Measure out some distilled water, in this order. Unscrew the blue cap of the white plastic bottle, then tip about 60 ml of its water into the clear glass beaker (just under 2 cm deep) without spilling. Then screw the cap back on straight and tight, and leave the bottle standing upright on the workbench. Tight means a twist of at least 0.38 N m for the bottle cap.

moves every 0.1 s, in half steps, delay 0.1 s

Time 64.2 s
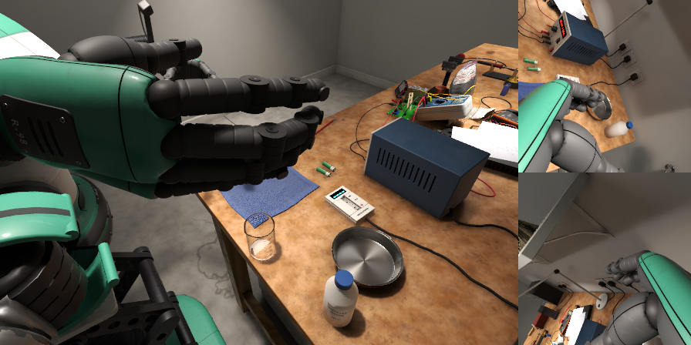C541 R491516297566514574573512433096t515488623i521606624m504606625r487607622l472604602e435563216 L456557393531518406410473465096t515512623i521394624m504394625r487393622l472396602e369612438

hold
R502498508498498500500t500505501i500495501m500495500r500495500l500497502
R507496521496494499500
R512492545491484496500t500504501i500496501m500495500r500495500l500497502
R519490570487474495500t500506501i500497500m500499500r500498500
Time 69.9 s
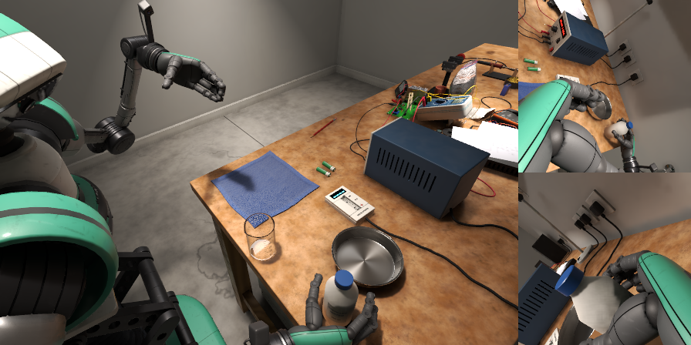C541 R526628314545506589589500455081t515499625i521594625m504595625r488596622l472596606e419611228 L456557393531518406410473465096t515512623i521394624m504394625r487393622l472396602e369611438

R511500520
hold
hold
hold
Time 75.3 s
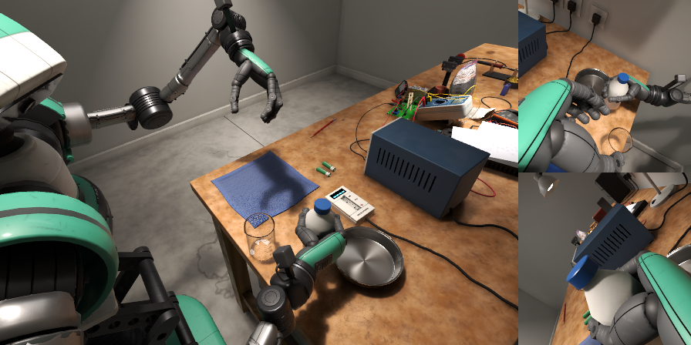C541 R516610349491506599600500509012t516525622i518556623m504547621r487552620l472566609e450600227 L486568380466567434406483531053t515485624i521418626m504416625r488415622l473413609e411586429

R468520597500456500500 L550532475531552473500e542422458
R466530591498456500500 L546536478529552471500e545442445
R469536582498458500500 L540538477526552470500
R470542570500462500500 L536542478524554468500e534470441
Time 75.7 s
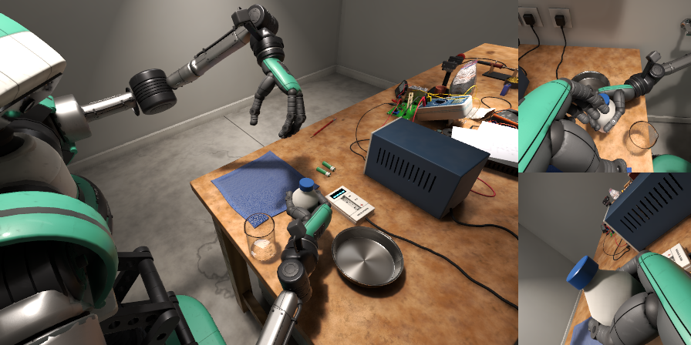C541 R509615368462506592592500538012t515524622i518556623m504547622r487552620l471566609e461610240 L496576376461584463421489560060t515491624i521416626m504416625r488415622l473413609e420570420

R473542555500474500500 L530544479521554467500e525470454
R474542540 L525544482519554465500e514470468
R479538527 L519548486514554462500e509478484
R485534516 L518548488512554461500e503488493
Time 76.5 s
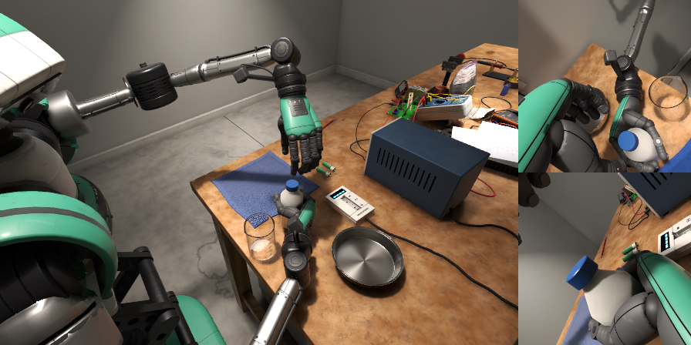C541 R502627379449506586586500551012t515524622i518556623m505547621r488552620l472566609e461622254 L506597371496600500478499598060t515491624i521416626m504416625r488415622l473413609e426563410

L504548499499510494500e497512507
L504534499e495508505
L502514500
Rt499532490i502483494m500496498r501494497l499497500 L500504500
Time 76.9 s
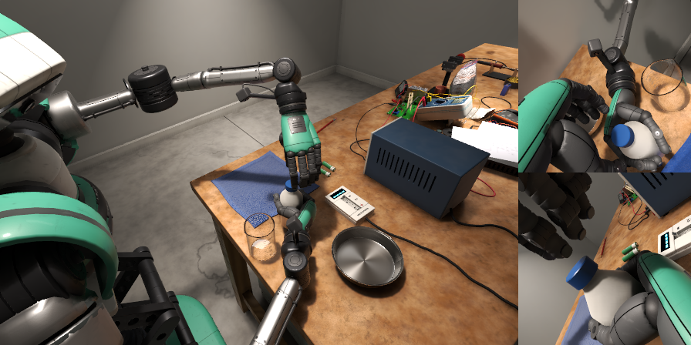C541 R502627379449506586586499551012t515524622i518556623m505547621r488552620l472567609e461622254 L506605371500600500485500599060t515491624i521416626m504416625r488415622l473413609e425565412

hold
Ri500481493
Ri498484494m500497498r500495498
L500512498t500495500i500504500m500505500r500505500l500506500
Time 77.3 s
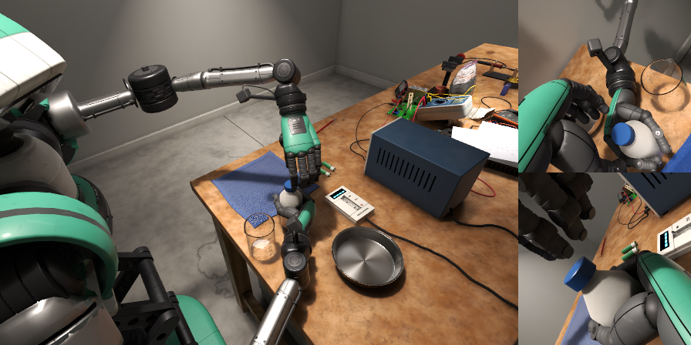C541 R502628379449506586586500551012t515524622i523555623m505546621r489552620l473567609e461623254 L506605371500600500485500599060t515491624i521416626m504416625r488415622l473413609e425565412

L496536493
Rt500533490i496486495 L496548489t500495500i500504500m500505500r500505500l500505500
L496540493t500496500i500505500m500505500r500505500l500505500
L500522498t500496500i500505500m500505500r500505500l500505500
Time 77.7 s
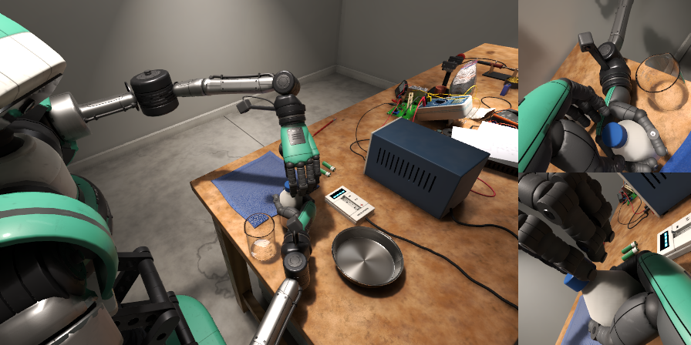C541 R502628379449506586586500551012t515524622i522556624m505546621r488552620l473568609e461623254 L506612369500600500485500599050t515486624i521421626m504421625r488420622l473419609e425568413

Rt501532490i499482493m500498499r501494497l499495499 L500510502t500496500i500506500m500505500r500505500l500505500
Lt500496500i500506500m500505500r500505500l500505500
Lt500496500i500506500m500505500r500505500l500505500
Ri498484494r500496498l499496500 Lt500496500i500506500m500505500r500505500l500505500
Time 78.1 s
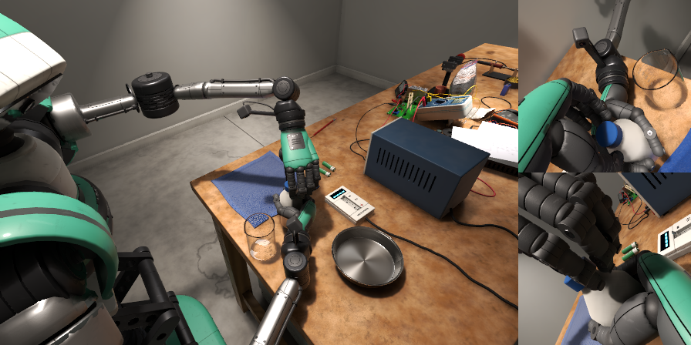C541 R502628379449506586586500551012t515524622i523556624m505546621r488552619l473567609e461623254 L506614369500600500484500599038t515481624i521428626m504428625r488427622l473426609e425569413

Lt500496500i500507500m500505500r500505500l500505500
Lt500495500i500507500m500505500r500505500l500505500
Lt500495500i500507500m500505500r500505500l500505500
Lt500499500i500501499m500505500r500505500l500505500
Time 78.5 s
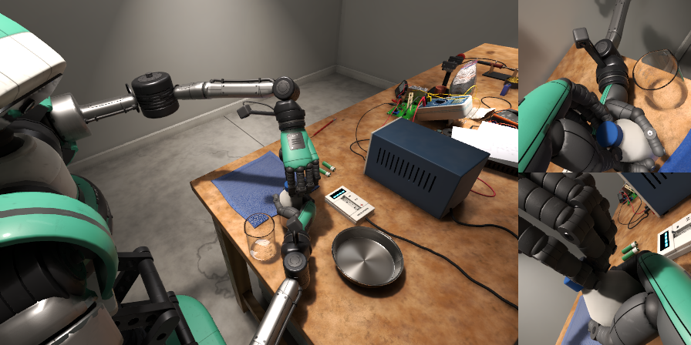C541 R502628379449506586586500551012t515524622i523556624m505546621r488552619l473567609e461623254 L506614369500600500484500599027t515477625i521435626m504434625r488433622l472433609e425569413

Li500501499m500505500r500505500l500505500
Lm500505500r500505500l500505500
L500500500t500498500m500501500r500506500l500504500
Rt502532490 Lt502480495i499511497m500504498r500504500
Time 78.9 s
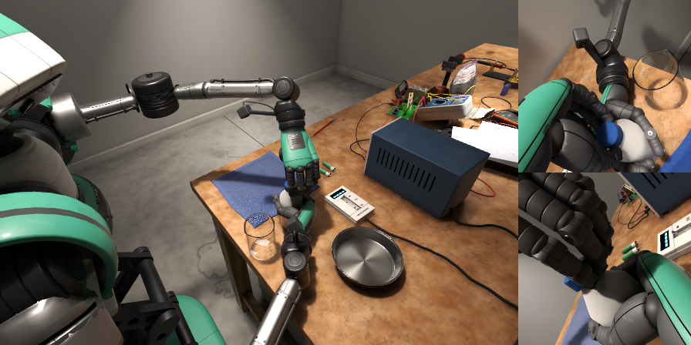C541 R502628379449506586586500551012t515524622i523556624m505546621r488552619l473567609e461623254 L506614369500600500484500599025t515477625i521434626m504439626r488440622l472439609e425569413

Lt504464486i499520493m500508495
L500500500500494500500t506454477i499526489m501513493
L500500500500482498500t506456478m501513494
L498498500500466498500t506456478i498528488m501514494r500501500l500501500
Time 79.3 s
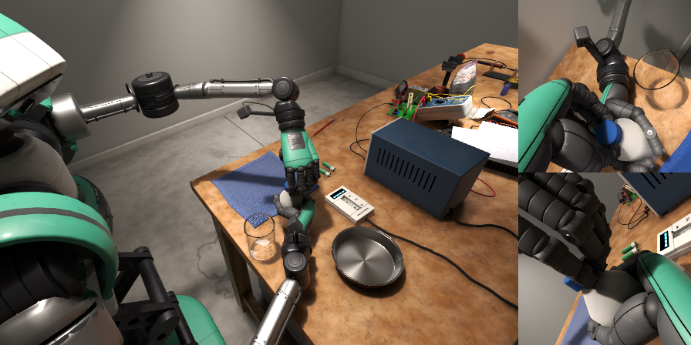C541 R502628379449506586586500551012t515524622i523556624m505546621r488552619l473567609e461623254 L506614369500600500482500598021t515472624i522435626m504439625r488443622l472441609e425569413

L498500500500450500500e469482548
L498500500500440500500m500516493
L498500498500438500500
L498498498500438500500t511458479i491527488
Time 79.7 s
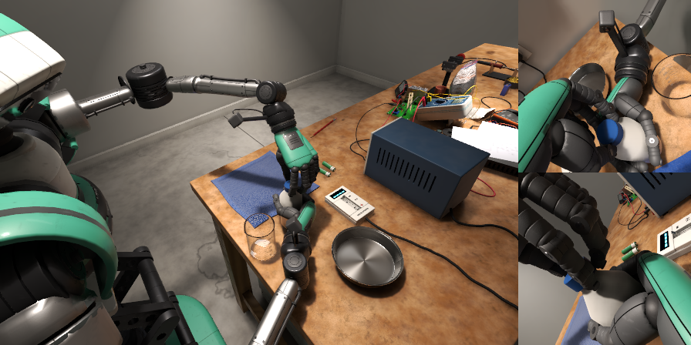C541 R502628379449506586586499551012t515524622i523556624m505546621r488552619l473567609e460623254 L506614370500600500449500586017t510470623i529438625m504440625r488444622l472442609e419567422

L498498500500438500500t515459479e476450522
L498498502500436500500
Rt503532490i497486495 L501496504500434500500t523459479m501516492
L501496506502434500500t526459479i497524489m501517492
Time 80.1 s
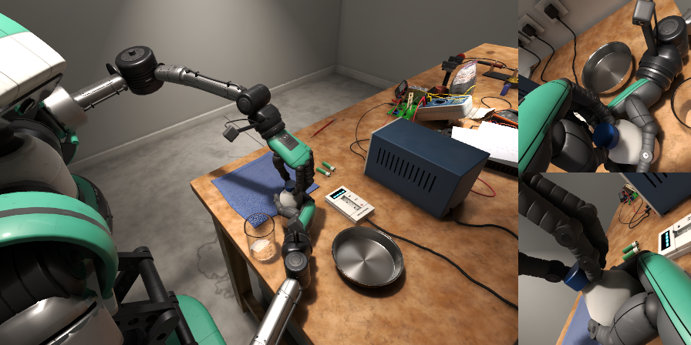C541 R502628379448506585585500552012t516524622i523556624m505546621r488552619l473567609e461623254 L505614369500600499418500558015t500469621i523439625m504438626r488444622l472442609e414558427

L501496506502434500500t529459479
Rt502531491i498484494m499498500r501496499l499496499 L499496506502432500500e501432467
L499496504502430500500t531460479i494523488m502519491
Ri499483493m500498499 L499494504504436501500
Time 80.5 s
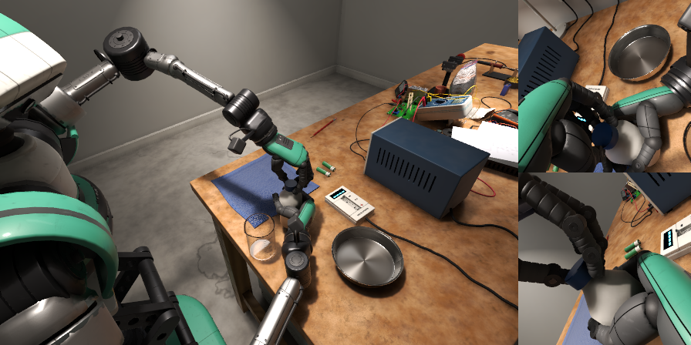C541 R501627379447506585585500553012t516525621i520557624m504547622r488552620l472566609e461623255 L505614369501600498402501519012t498466620i526441625m504437626r488444622l472442609e413547424

Ri500481492 L498496502504450501500t530461479i494525487m501521490
L500498498502468502500t522460478i494532484m499519491
Lt515460478i495535484m499515493
Rt502532491i502484495r500495498 L503498495500494500500t506461479i499535485m500508496
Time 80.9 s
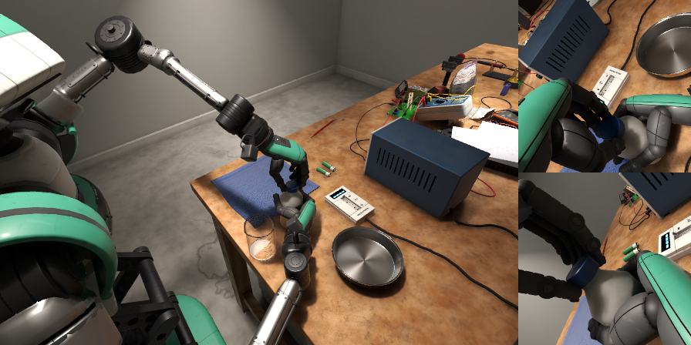C541 R502627379449506586586499551012t516524622i518555622m505547621r488552620l472566609e461623254 L505614371500600500401500489014t526469623i519432626m504447623r488444622l472442609e414541418

L503498493t499462480m501500500
Lt496463481
Ri501481492 L502500491500498502500t494465484i502529489m500498501
L503498493500484502500t492471488i502526491m500497501
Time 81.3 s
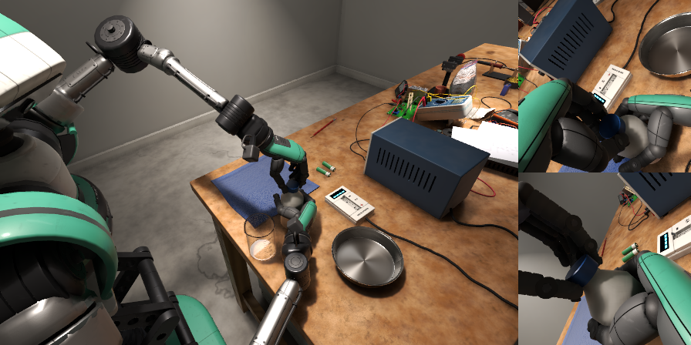C541 R502627379449505586586499551013t516524622i519556624m505547621r488552620l472566609e460623254 L505614371501600500401501487013t530468622i519432626m504449622r488444622l472442609e414540418

Ri502483493 L501498494500466500500t492475490i499526491
Rt501532490i503484494m500497498 L501500494500440500500t498477492i495526491e522484450
Ri501486495 L501498494500422500500t501479493i497524492e535506445
Ri497490497 L503498493502410500500t501480493i498522493m500502500e545544453
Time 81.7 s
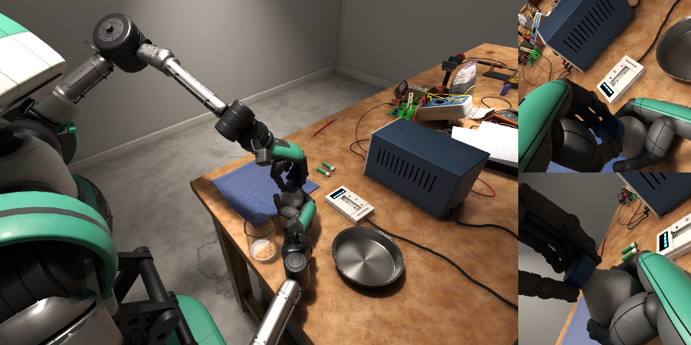C541 R502628379449506586586500551012t516524622i523555623m505546621r488552620l473566609e461623254 L504614370500600499409500459017t519470624i521432627m504444623r488444622l472442609e417538413

Ri497488496 L503498495502408500500t500480493i498522492m500501500e552574458
Ri498485495l499497500 L501498496500408500500t500481494i499523492m501500500e551586452
Rt499531491i499482493 L499498496500412500500t499482494i499521493e547590445
L499498496500426502500e535576445
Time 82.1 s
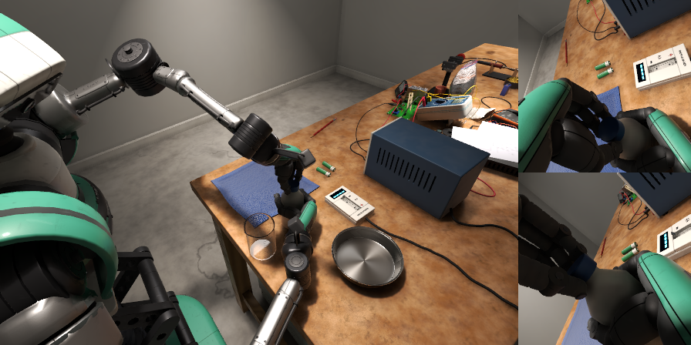C541 R503628379449506586586500551012t516525622i521557624m505546621r488552620l472567609e461623254 L505614370501600499449500414018t518471624i521432626m504444624r488444622l472442609e426550405

Ri499483494 L500498498502444502500i499522493
L500500498502468502500t500483495i499521493
L500500500500486500500i499522493
hold
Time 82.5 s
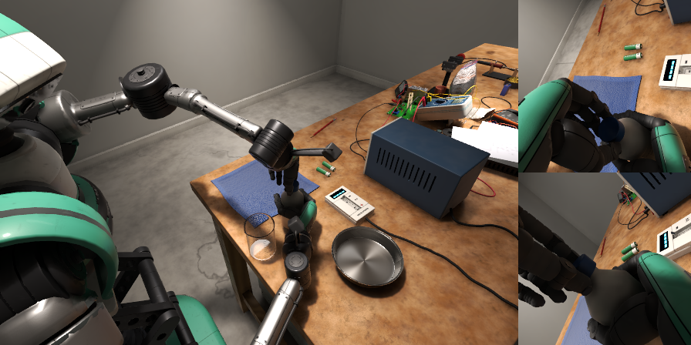C541 R503628379449506586586500551012t516524622i521557624m505546621r488552620l472567609e461623254 L504614369500600500480500402018t517471624i522432626m504443624r488444622l472442609e431560396

L500498500i498522492
hold
Rm500496498 Lt500491498i499511497m501500500
Lt500499500i501500500m500499500
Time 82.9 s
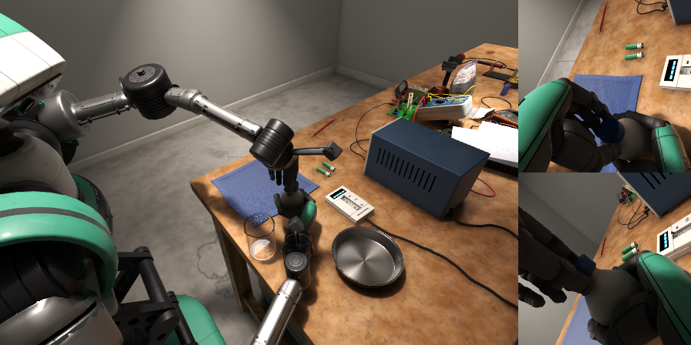C541 R502628379449506586586500551012t516524622i521557624m504546621r488552620l472567609e461623254 L504614369501600500481500402018t517471624i521433626m504443624r488444622l472442609e431560396

Lt500501500i501499500r500499500l500499500
Lt500501500i500499500m500498500r500498500l500498500
Ri499484494m501496497 Lt500502500i500499500m500497500r500497500l500497500
Lt500503499i500498499m500496500r500496500l500496500
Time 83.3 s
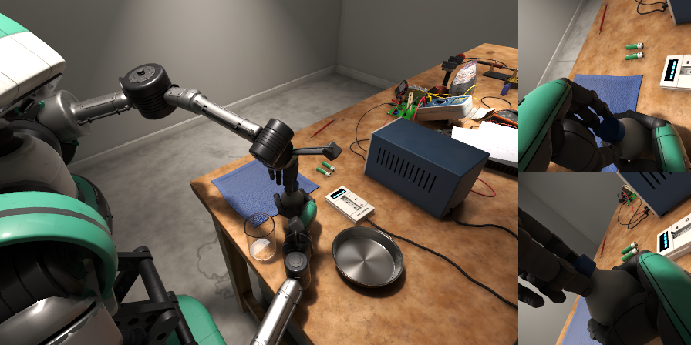C541 R503628379449506586586500551012t516524622i522557624m504546621r488552620l472567609e461623254 L504613369501600500481500402022t517473624i522430627m504442624r488442622l472440609e431560396

L500500500t499508500i499494499m500486501r500487500l500491500
Lt499509500i499492499m501483501r500483500l498483500
Li499495499m501481500l500486500
Lt499503500i500499500m500493501
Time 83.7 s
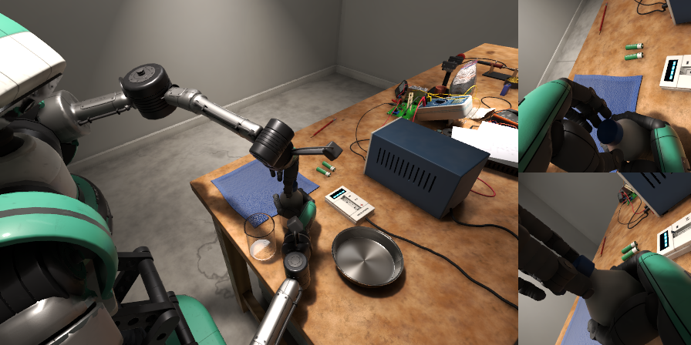C541 R502628379449506586586500551012t516524622i523556623m505546620r488552620l473567609e461623254 L504613369501600500481500402041t516481624i521423626m504427625r488427622l471426609e431560396

Li500501500m500500501
hold
L502500500500512500500
L504498499500532500500
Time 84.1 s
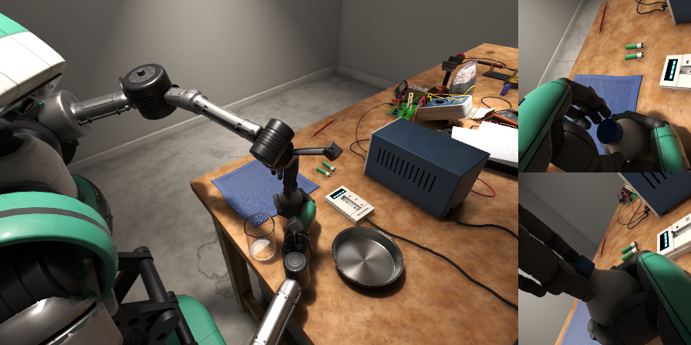C541 R502628379449506586586500551012t516524622i523556623m505546620r488552620l473567609e461623254 L504614369500600500480500402045t515483624i521423625m504423625r488424622l472422609e431560396

L504498501500562502500e482502559
L502500502500590502500e471512586
L500502502500606500500
L498500500498612500500
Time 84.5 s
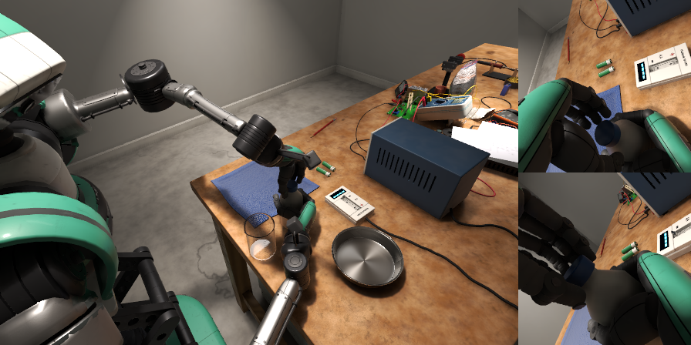C541 R502628379449506586586500551012t516524622i523556623m505546620r488552620l473567609e461623254 L505613369500600500438500422044t515483624i521423625m504424625r488424622l472422609e428560406

L498500498498614500500
L498500500498614500500e449514576
L500500500498612500500
L500500500498608500500
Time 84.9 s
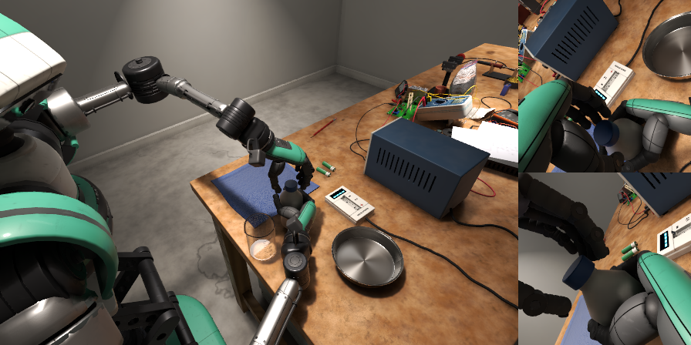C541 R502628379449506586586500551012t516524622i523556623m505546620r488552620l473567609e461623254 L505613369500600501401500488044t515483624i521423625m504424625r488424622l472422609e418563423

L502502500498606500500
L502500502498604500500
L502500502498604500500
L502500500498606500500
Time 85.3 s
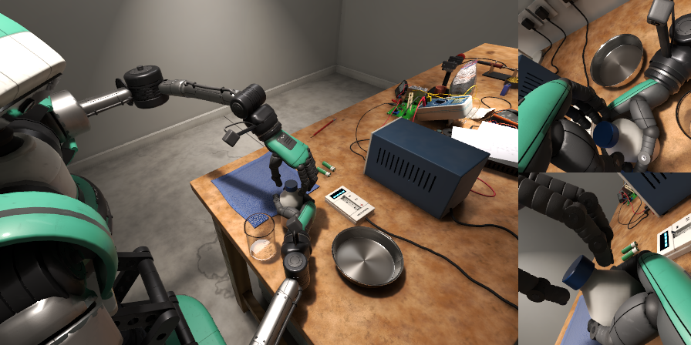C541 R502628379449506586586500551012t516524622i523556623m505546620r488552620l473567609e461623254 L505613369500600501418499557044t515483624i521424625m504424625r488424622l472422609e414570428

L500500498498606500500e542516446
L500498498498590500500
L500496500500568498500
L500500500500538500500
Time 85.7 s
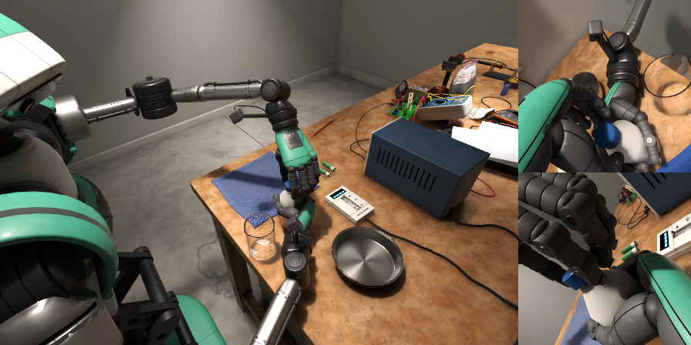C541 R502628379449506586586500551012t516524622i523556623m505546620r488552620l473567609e461623254 L505613369500600500470500595044t515483624i521424625m504424625r488424622l472422609e421574419

hold
L500500502500502500500
hold
Rt501532490i497485495m500495497
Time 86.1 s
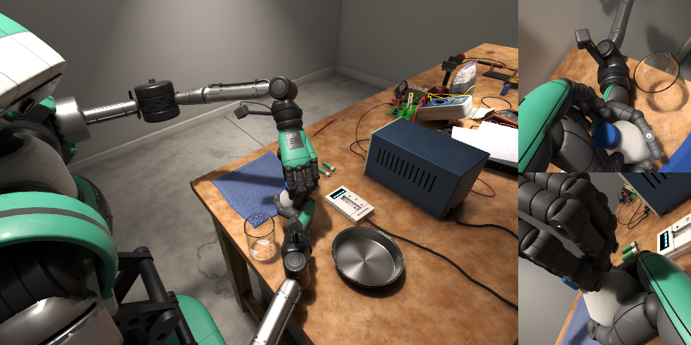C541 R502628379449506586586500551012t516524622i523556623m505546620r488552620l473567609e461623254 L505613369500600499481501598044t515483624i521424625m504424625r488424622l472422609e424574415

Lt500495500i500505500m500505500r500505500l500505500
L502502500
Rt501532491i499483494 Lt500495500i500505500m500505500r500505500l500505500
Lt500496500i500505500m500505500r500505500l500505500
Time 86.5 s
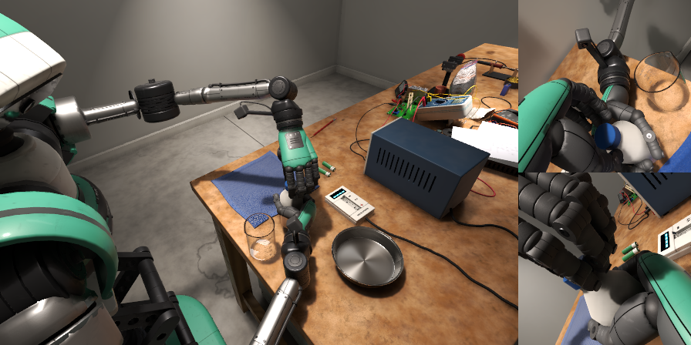C541 R502628379449506586586499551012t515524622i521557624m504545619r488552620l472567609e461623254 L505613369500600499481501598036t515479624i521428625m504428626r488428622l472426609e424574415

L502500500t500496500i500505500m500505500r500505500l500505500
Lt500499500i500505500m500505500r500505500l500505500
Lt500501500i500505500m500506500r500505500l500505500
L500498500i500505500m500506500r500505500l500505500
